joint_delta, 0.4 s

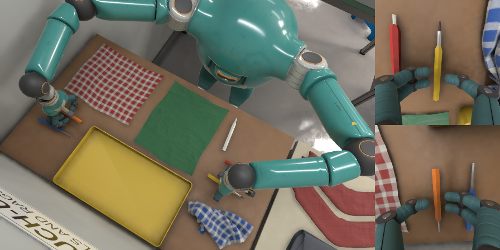R joints 110 86 -77 77 100 -87 18, 580 -439 810, -1 0 -100, 100 -3 -1, 25, tips 0 -22 129, 12 20 131, -12 20 131. L joints 138 70 -106 106 -74 72 54, 522 186 809, 1 0 -100, 100 -7 1, 25, tips 0 21 130, 12 -20 130, -12 -20 130. Torso joints 312. Base. Camera 670 58 1669, -31 -10 -95, -48 87 7

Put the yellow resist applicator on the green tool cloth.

R497500500501500503500501t500500500i500500500m500500500 L497499499500498497501501t500500500i500501500m500501500 B500500500
